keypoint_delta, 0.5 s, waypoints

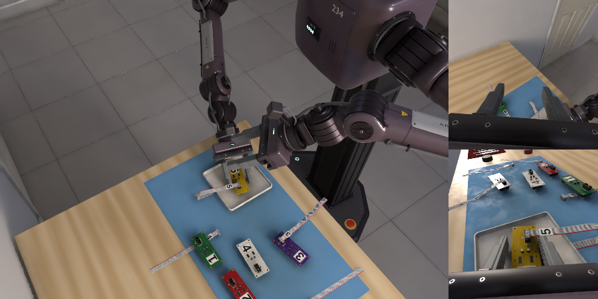R 49 1047 661, 25 51 -83, -96 0 -29, 48. L 28 745 546, -81 57 11, 13 0 99, 60. Base. Camera 1069, 0 80 59, 100 0 0

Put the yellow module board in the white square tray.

R488435536521499506479500494 L500500501 B500500500
